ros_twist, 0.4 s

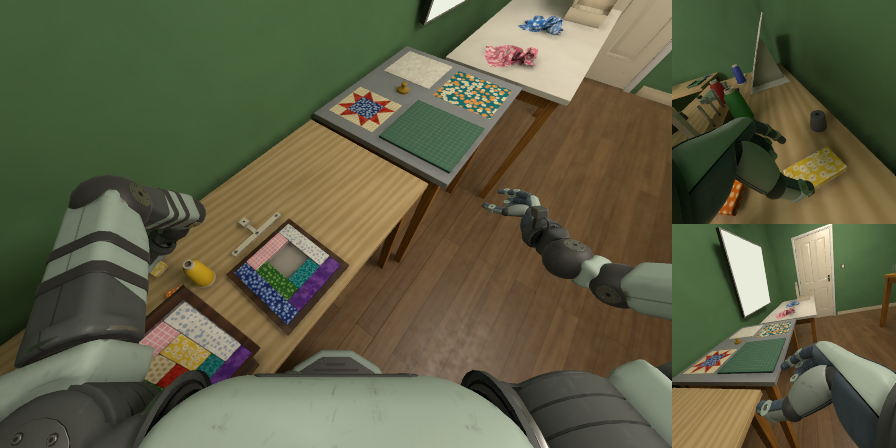R 499 -379 256, 68 57 -46, 65 -76 0, 34, tips 13 7 105, 13 71 106, 5 36 62, -8 34 55. L 420 539 67, 27 48 -84, 87 -49 -1, 40, tips 13 -3 104, 13 -75 105, 6 -37 62, -9 -34 55. Base. Head 0 58. Camera 123 -1 750, 53 0 -85, 0 -100 0

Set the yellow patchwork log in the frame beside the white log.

right_twist: {linear: {x: 0.000, y: 0.000, z: 0.000}, angular: {x: 0.00, y: 0.00, z: 0.00}}
right_gripper: {position: 0.033}
right_thumb: {thumb_x: 0.000, thumb_y: 0.000, thumb_z: 0.000}
right_index: {index_x: 0.000, index_y: 0.000, index_z: 0.000}
right_middle: {middle_x: 0.000, middle_y: 0.000, middle_z: 0.000}
right_ring: {ring_x: 0.000, ring_y: 0.000, ring_z: 0.000}
left_twist: {linear: {x: 0.017, y: 0.019, z: -0.046}, angular: {x: 0.00, y: 0.00, z: 0.00}}
left_gripper: {position: 0.040}
left_thumb: {thumb_x: 0.000, thumb_y: 0.000, thumb_z: 0.000}
left_index: {index_x: 0.000, index_y: 0.000, index_z: 0.000}
left_middle: {middle_x: 0.000, middle_y: 0.000, middle_z: 0.000}
left_ring: {ring_x: 0.000, ring_y: 0.000, ring_z: 0.000}
cmd_vel: {linear: {x: 0.000, y: 0.000}, angular: {z: 0.000}}
head: {pan: 0.00, tilt: 0.00}
